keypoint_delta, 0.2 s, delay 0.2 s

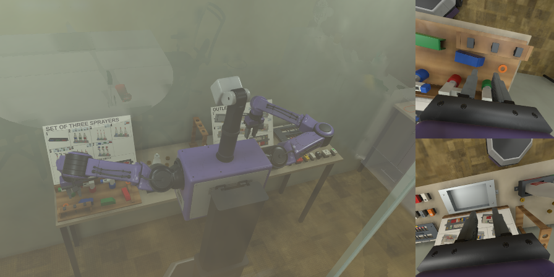R 365 1086 1323, 0 100 1, -93 0 -37, 34. L -493 1294 998, 1 100 0, -93 1 -36, 33. Base. Camera 1361, 8 65 76, 99 -12 0

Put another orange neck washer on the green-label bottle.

R500500500501500500501500500 L453527478498499500498500500 B500500500
